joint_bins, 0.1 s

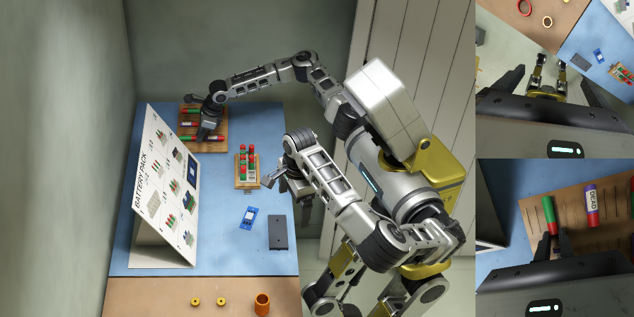R joints 101 94 -118 83 88 -53 10, 381 -618 25, 33 -12 -94, -34 -94 0, 17. L joints 126 19 -87 96 -54 100 -98, 341 23 335, 0 0 -100, 0 -100 0, 110. Torso joints 410. Base. Camera 831 918 1484, -26 -67 -70, -93 36 0

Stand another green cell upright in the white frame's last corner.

129 127 130 124 136 121 130 30 128 128 128 128 128 128 128 255 128 128 128 128
